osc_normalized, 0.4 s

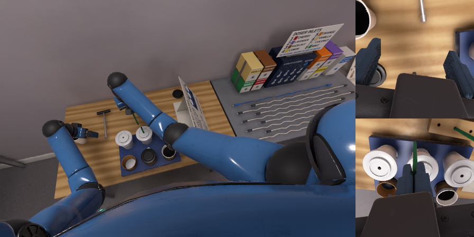R 575 110 275, 5 1 -100, 29 -96 0, 6. L 549 381 174, 29 -9 -95, -29 -96 0, 94. Base. Head -14 60. Camera 95 -16 950, 48 -12 -87, -25 -97 0

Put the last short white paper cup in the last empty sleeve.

[-0.319, 0.400, 0.225, 0.000, 0.001, -0.347, 1.00, 0.293, 0.501, -0.119, -0.008, -0.046, 0.415, -1.00, 0.000, 0.000, 0.000, 0.000, 0.000]
